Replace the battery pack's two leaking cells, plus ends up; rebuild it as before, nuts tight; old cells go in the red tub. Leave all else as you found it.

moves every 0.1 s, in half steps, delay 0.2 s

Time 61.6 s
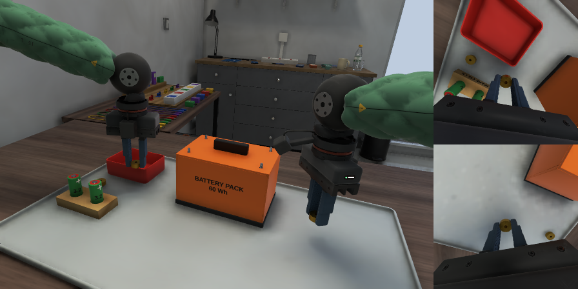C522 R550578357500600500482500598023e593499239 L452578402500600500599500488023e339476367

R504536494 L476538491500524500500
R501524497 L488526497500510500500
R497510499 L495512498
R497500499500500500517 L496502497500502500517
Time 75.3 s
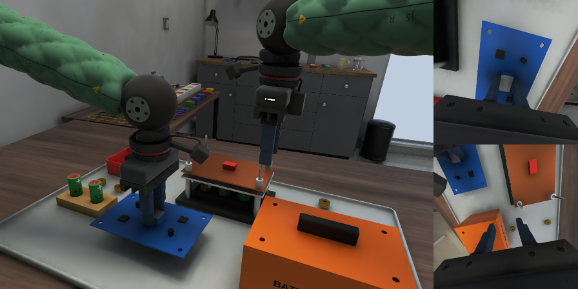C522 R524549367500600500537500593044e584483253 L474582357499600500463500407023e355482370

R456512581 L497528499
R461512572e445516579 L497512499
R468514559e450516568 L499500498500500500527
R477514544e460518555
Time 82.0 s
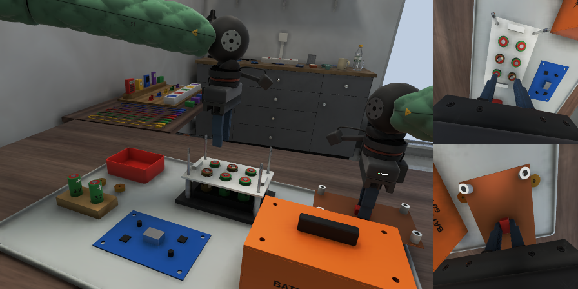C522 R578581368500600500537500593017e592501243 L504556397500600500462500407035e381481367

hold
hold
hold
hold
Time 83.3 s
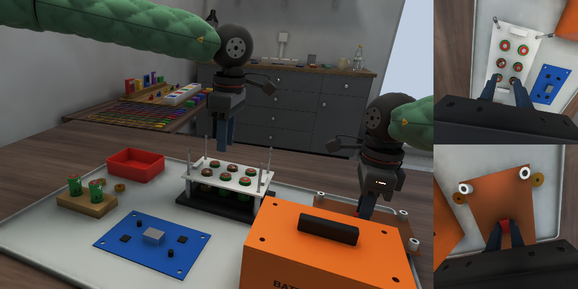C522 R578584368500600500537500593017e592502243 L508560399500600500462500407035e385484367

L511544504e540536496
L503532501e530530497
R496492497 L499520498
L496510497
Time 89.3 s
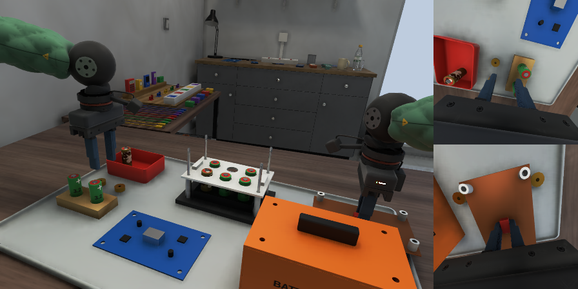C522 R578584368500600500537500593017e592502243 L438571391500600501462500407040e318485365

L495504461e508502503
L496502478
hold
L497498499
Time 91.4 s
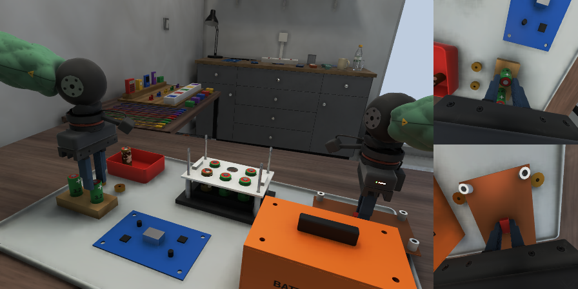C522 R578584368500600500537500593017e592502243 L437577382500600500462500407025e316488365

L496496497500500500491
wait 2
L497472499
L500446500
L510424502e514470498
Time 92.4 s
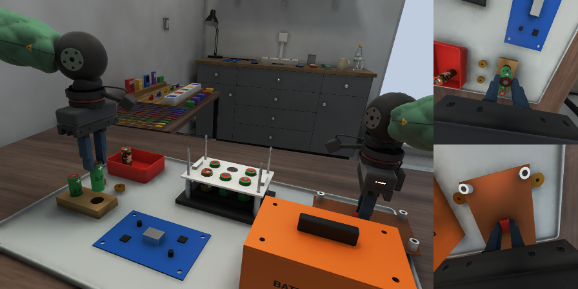C522 R578584368500600500537500593017e592502243 L440564382500600500462500407025e317481364

L588434522
L595446523e608482513
L600454524
L602464523
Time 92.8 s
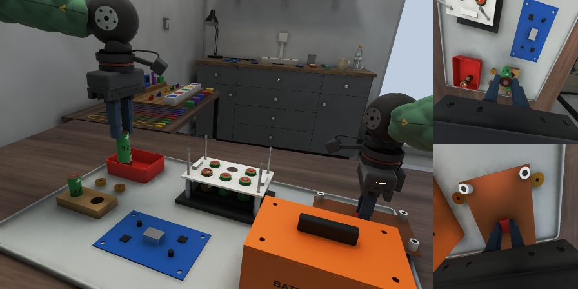C522 R578584368500600500537500593017e592502243 L456548386500600499462499407025e331475366

L604472524
L605482525
L606492527e625518498
L608504526e630524494
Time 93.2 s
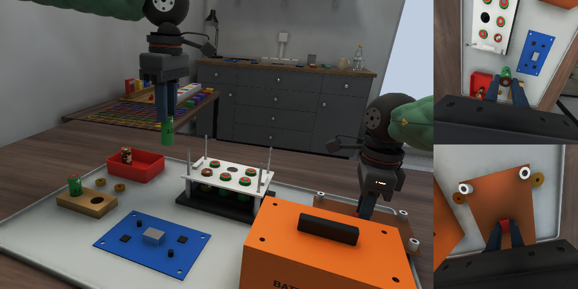C522 R578584368500600500537500593017e592502243 L478541392500600499462499407025e354472367

L601516525
L583534521
L568546517
L545556512
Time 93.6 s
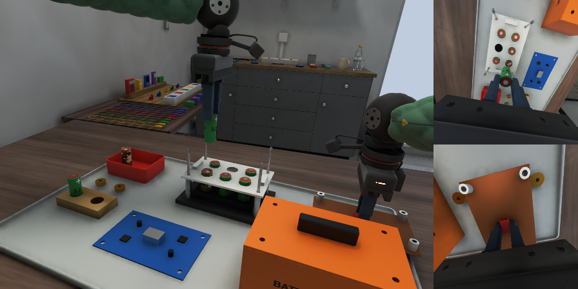C522 R578584368500600500537500593017e592502243 L501542398500600499462499407025e378474366

L525556506
L507548501
L500534500
L497518499
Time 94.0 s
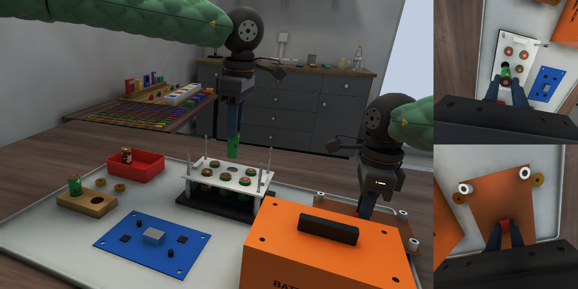C522 R578584368500600500537500593017e592502243 L512553400500600499462499407025e390482365

hold
hold
hold
hold
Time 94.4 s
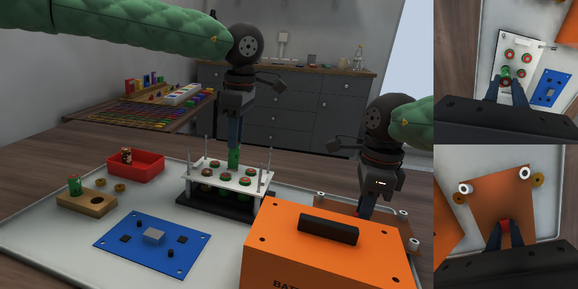C522 R578584368500600500537500593017e592502243 L513558400500600499462500407025e391485366

L496496500
hold
L495496498
hold
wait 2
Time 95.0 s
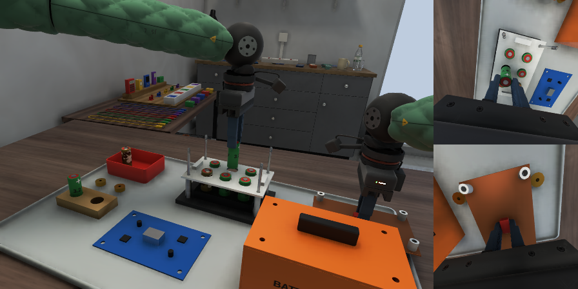C522 R578584368500600500537500593017e592502243 L512558401500600499462500407025e390485366

L499496498
L501498497
L501500497502500499500
L499504498
L497506499
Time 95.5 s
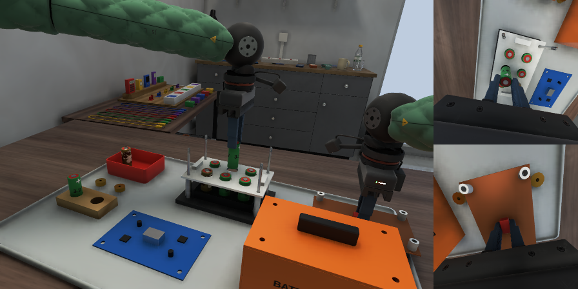C522 R578584368500600500537500593017e592502243 L513559400500600499462500407025e390485366

L497508499
L497508499
L497508499
L497508499
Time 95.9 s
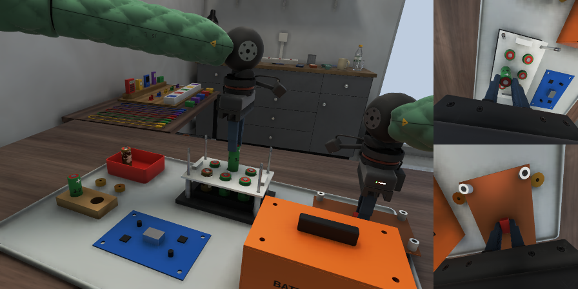C522 R578584368500600500537500593017e592502243 L513561400500600500462500407025e391486366

L496508497
L496508497
L497508499
L497508499
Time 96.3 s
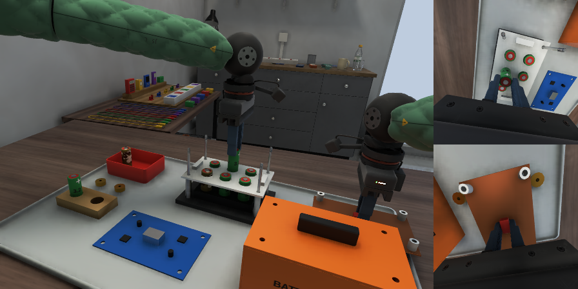C522 R578584368500600500537500593017e592502243 L513563400500600500462500407025e391487366

L497508499
L497506499
L497506499
L496508497
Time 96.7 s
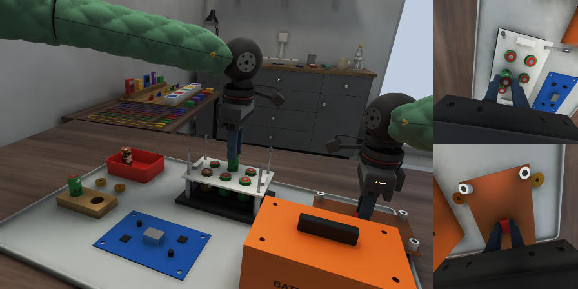C522 R578584368500600500537500593017e592502243 L513566400500600500462500407025e391489366

L496508497
L497508499
L497508499e521518497
L497508499e521518497
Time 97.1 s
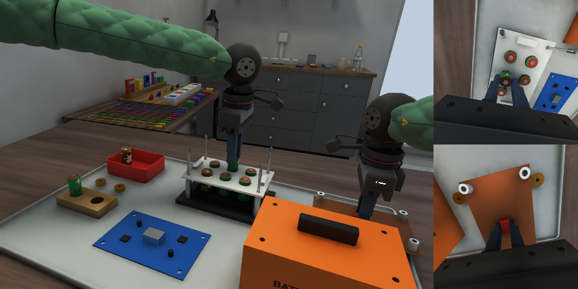C522 R578584368500600500537500593017e592502243 L513568400500600500462500407025e391490367

L497506499e523520498
L497508499
L497508499
L497508499
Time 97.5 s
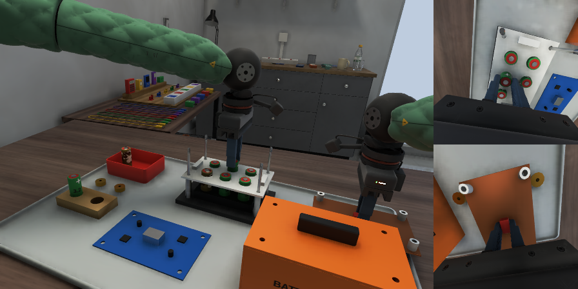C522 R578584368500600500537500593017e592502243 L513571400500600500462500407025e391490367

L497508499
L498508496
hold
L497498499500500500515
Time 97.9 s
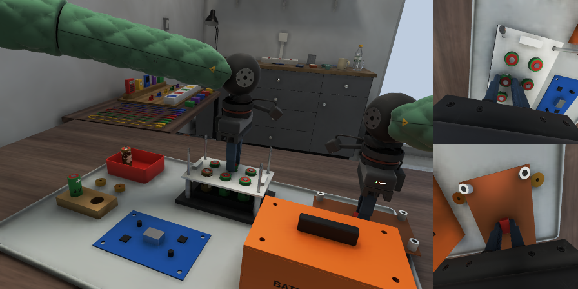C522 R578584368500600500537500593017e592502243 L513573401500600500462500407025e392492367

L497496499
hold
hold
hold
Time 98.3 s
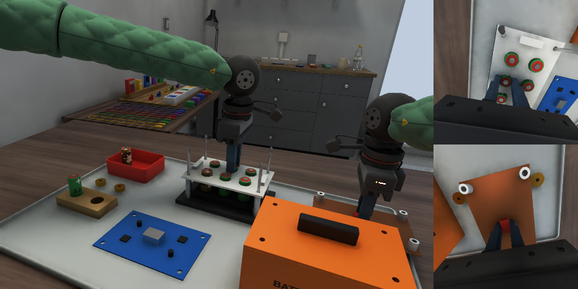C522 R578584368500600500537500593017e592502243 L513574400500600500462500407035e392492367

hold
hold
L496478497500500500495
L491460495
L473456489
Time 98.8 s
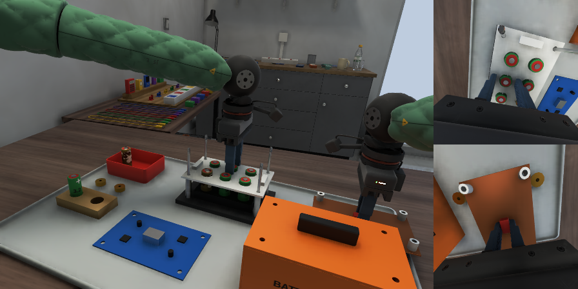C522 R578584368500600500537500593017e592502243 L513574400500600500462500407040e392492367

L450468479
L437482475
L436498473
L452518478
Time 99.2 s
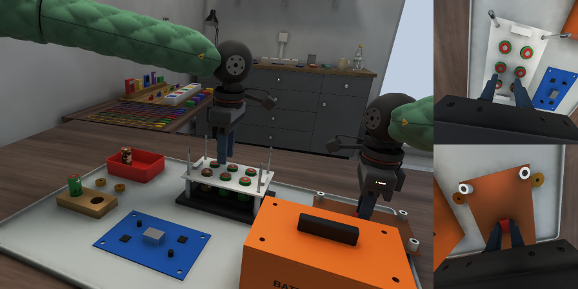C522 R577584368500600500537500593017e592502243 L506566397500600500462500407035e385487367

L471530485
L488534493e511526504
L495526498e516520501
L496512497e516520501
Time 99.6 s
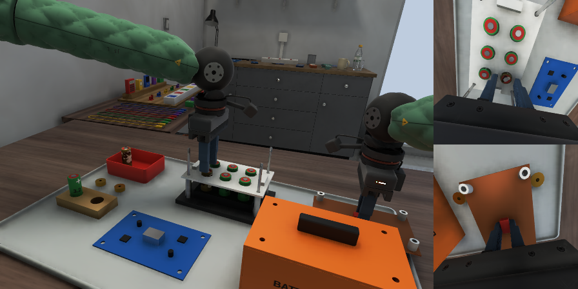C522 R578584368500600500537500593017e592502243 L498571394500600500462500407035e375487369

hold
hold
hold
L497498499500500500483
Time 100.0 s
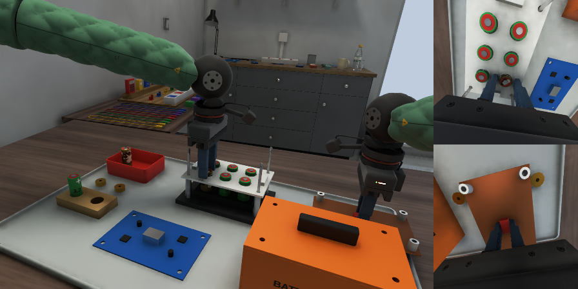C522 R578584368500600500537500593017e592502243 L497574394500600500462500407035e375488370

hold
hold
hold
hold
hold
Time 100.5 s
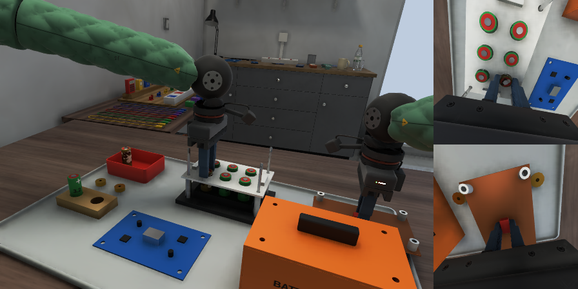C522 R578584368500600500537500593017e592502243 L497574394500600500462500407025e375488370

L497496499500500500492
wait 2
L497474499
L497450499
L497428499
L499420498
L497422499
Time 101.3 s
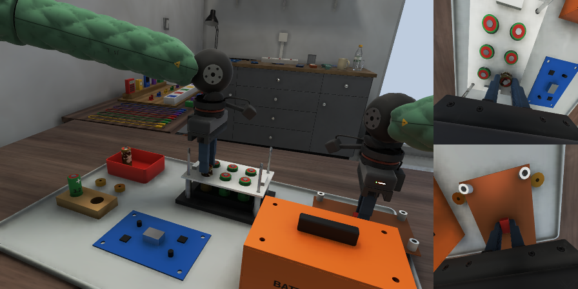C522 R578584368500600500537500593017e592502243 L497570394500600500462500407025e375486369

L494438501
L481452511e501490497
L465466523e487494500
L442478536
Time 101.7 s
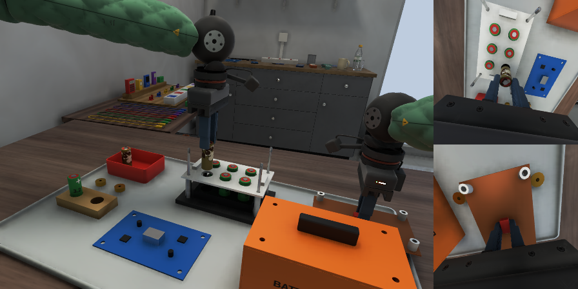C522 R578584368500600500537500593017e592502243 L497555394500600500462500407025e373480368

L425486547
L415496554
L410504558
L408512559e448524507
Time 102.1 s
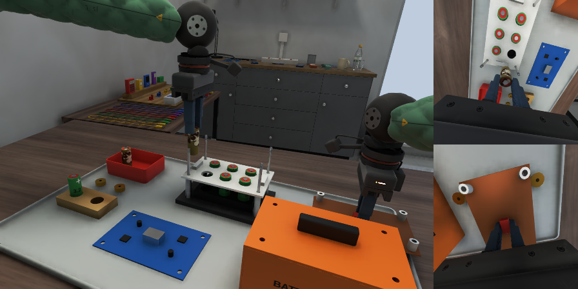C522 R577584368500600500537500593017e592502243 L486550401500600500462500407025e364478368

L410516558e452522505
L417522553e458526505
L425528547e465532506
L438536538e477536507
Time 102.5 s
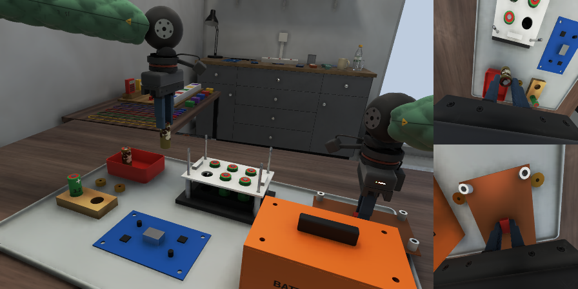C522 R578584368500600500537500593017e592502243 L468553414500600500462500407025e349480369

L454542529e490536507
L474554515e504542509
L489560505e516542510
L497556499e520540510
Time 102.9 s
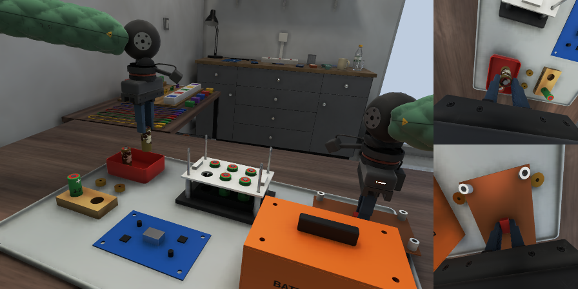C522 R578584368500600500537500593017e592502243 L455561422500600500462500407025e340485370

L498554496e522538509
L497538499e521530508
L497524499
L497512499
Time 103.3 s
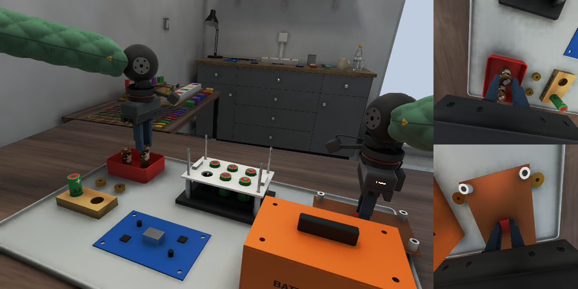C522 R578584368500600500537500593017e592502243 L454574423500600500462500407025e340491371

L496502497500500500510
hold
L497498499
hold
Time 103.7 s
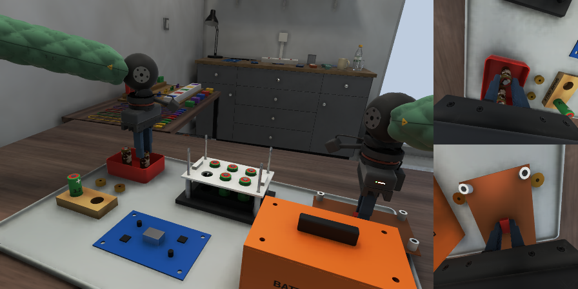C522 R577584368500600500537500593017e592502243 L454578423500600500462500407025e341492371

hold
hold
L496480495500500500505
L491466491
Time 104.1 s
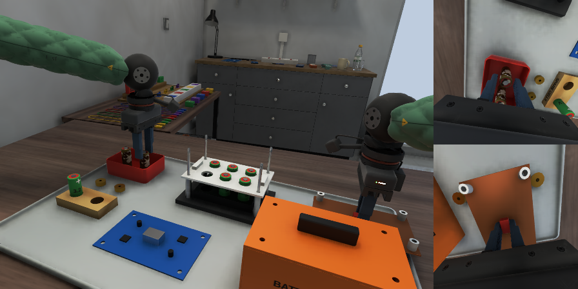C522 R578584368500600500537500593017e592502243 L454578423500600500462500407035e341492371

L481466478
L467476463
L452484445
L440490433e441494488
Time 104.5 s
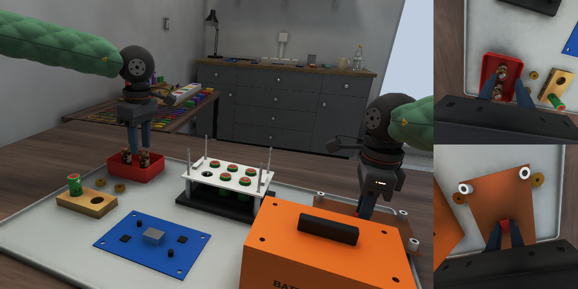C522 R578584368500600500537500593017e592502243 L451573420500600500462500407040e338490370

L436496426e438494485
L435498423e435500484
L438500425e439504484
L441504433e447508485
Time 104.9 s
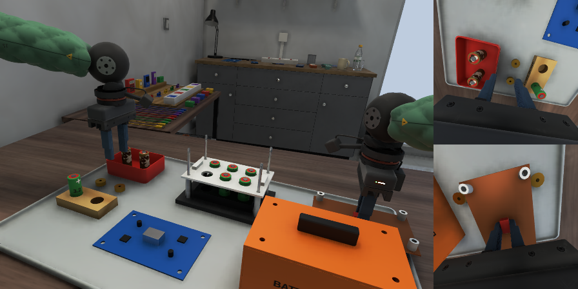C522 R577584368500600500537500593017e592502243 L439571406500600500462500407040e324487367

L448504443e456508487
L456504450e464506489
L464502457
L473502466
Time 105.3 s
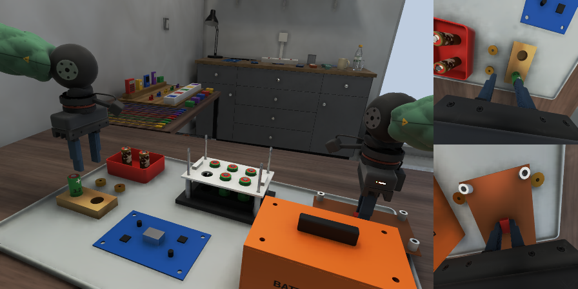C522 R578584368500600500537500593017e592502243 L428572392500600500462500407040e309487363

L482498482
hold
hold
hold
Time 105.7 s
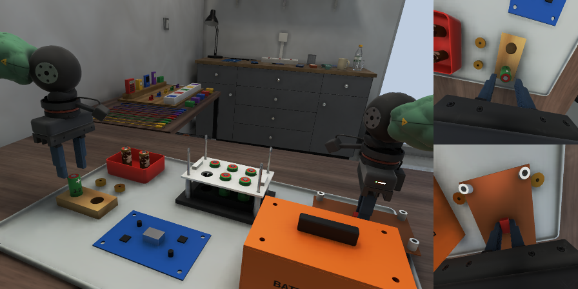C522 R577584368500600500537500593017e592502243 L423573387500600500462500407040e303487360

L499498498
hold
L501498497
hold
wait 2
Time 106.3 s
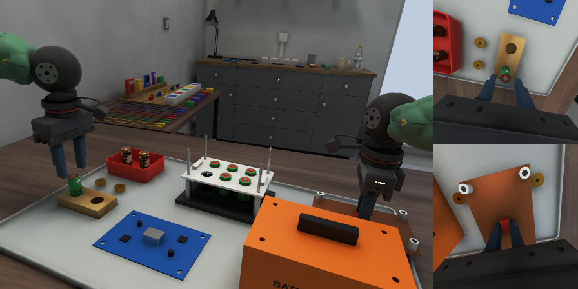C522 R577584368500600500537500593017e592502243 L424573387500600500462500407040e303487360

L497500499
L496504502501500497500
L496506502
L497508499
L499508498
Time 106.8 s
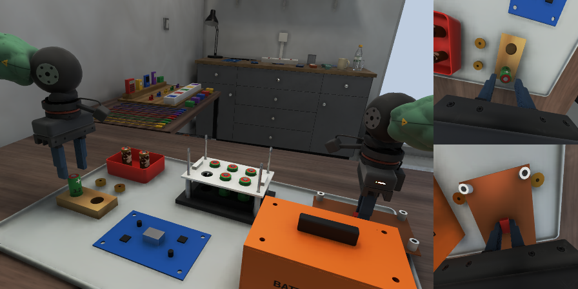C522 R578584368500600500537500593017e592502243 L424574387500600500462500407040e303487360

L499510498
L497510499
L497508499
hold
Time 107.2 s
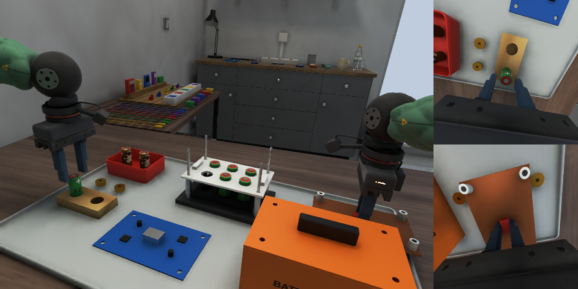C522 R577584368500600500537500593017e592502243 L424576387501600500462500407040e303489361

L499500498
L499498498500500500478
hold
L497496499
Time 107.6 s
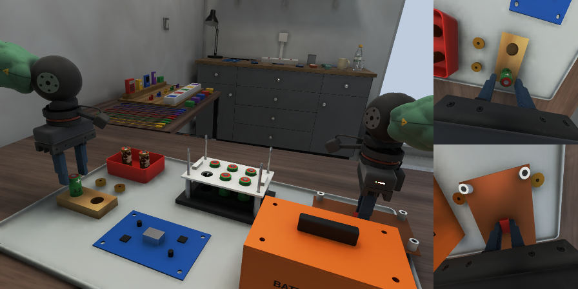C522 R577584368500600500537500593017e592502243 L424578387501600500462500407040e303489361

hold
hold
L499496498500500500491
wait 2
L497498499
hold
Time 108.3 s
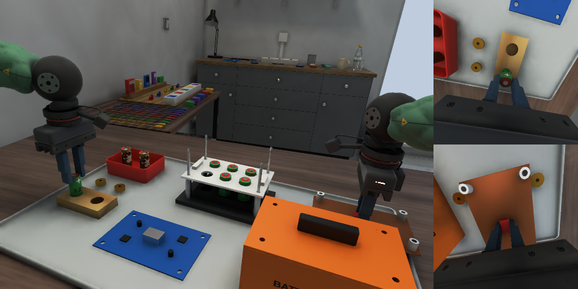C522 R578584368500600500537500593017e592502243 L424578387500600500462500407025e303489361

hold
L497474499
L499450498
L513428498e519472502
L529418500e534464506
L550416503e554464512
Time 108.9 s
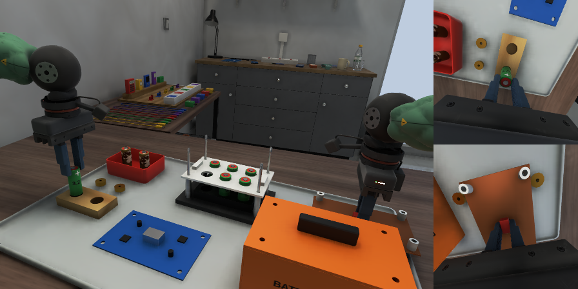C522 R577584368500600500537500593017e592502243 L424571387501600500462500407025e303488360

L566420504e570470518
L578424505e583472520
L585428506e592472521
L588436507e595476519
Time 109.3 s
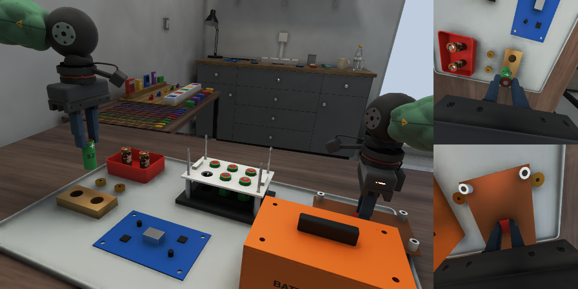C522 R578584368500600500537500593017e592502243 L433557388500600500462500407025e311479361

L589440506e599480517
L594448506e602482514
L596456507
L601462507
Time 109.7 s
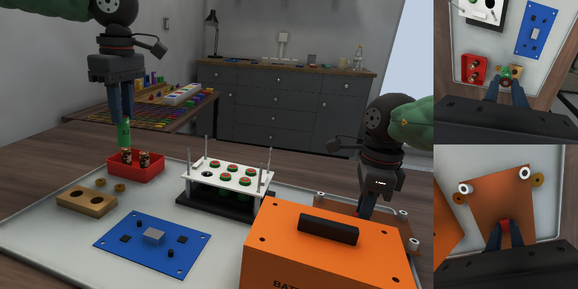C522 R578584368500600500537500593017e592502243 L455542390500600500462500407025e329472364

R497494499 L601472507
L601486507501500497500
L595500508e611516505
L582520505e601522503
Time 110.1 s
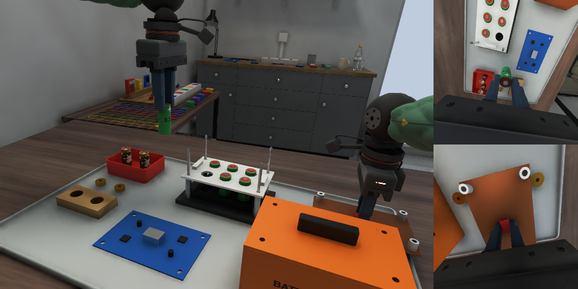C522 R578584368500600500537500593017e592502243 L477535392500600499462500407025e349469366

L568536503
L548554504
L532564502
L516566501
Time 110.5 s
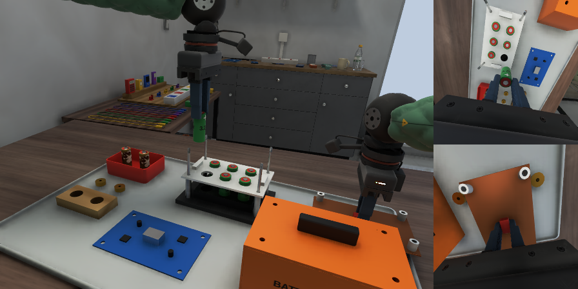C522 R578584368500600500537500593017e592502243 L494541393501600500462500407025e368471366

L506560499
L499546498
L497530499
L497514499
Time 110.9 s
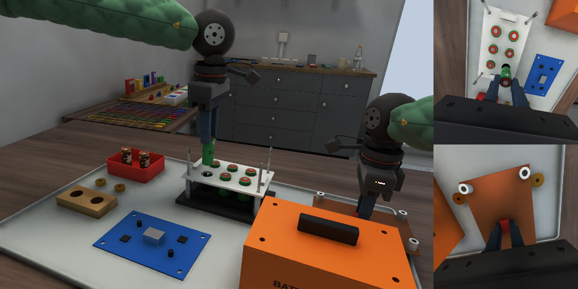C522 R577584368500600500537500593017e592502243 L498555394501600500462500407025e373479368

hold
hold
hold
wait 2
L496494500
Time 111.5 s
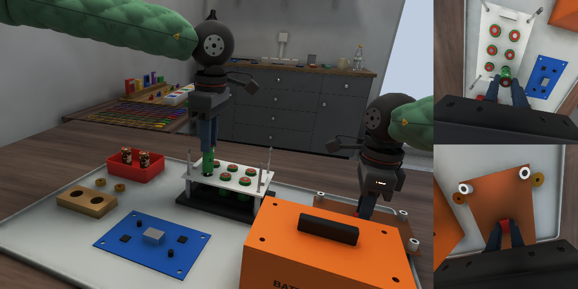C522 R578584368500600500537500593017e592502243 L498558394501600500462500407025e374481368

hold
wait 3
L498498496504500498500
L498500496
L496504497
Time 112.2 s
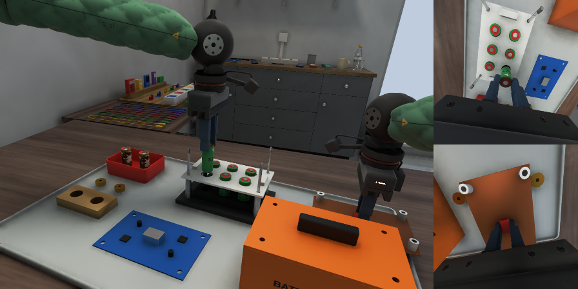C522 R578584368500600500537500593017e592502243 L497558394501600500462500407025e373481368

L496508497
L497510499e522512500
L497508499e522512500
L498506496
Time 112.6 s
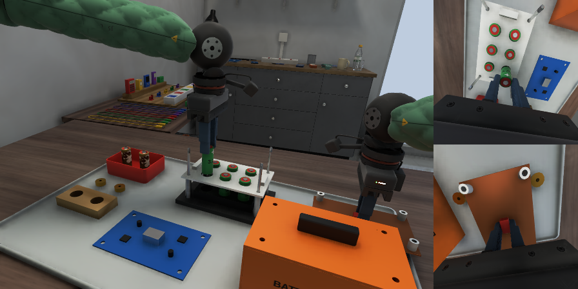C522 R578584368500600500537500593017e592502243 L497560393502600501462502407025e373481368

L496508497
L497508499
L497508499
L497508499
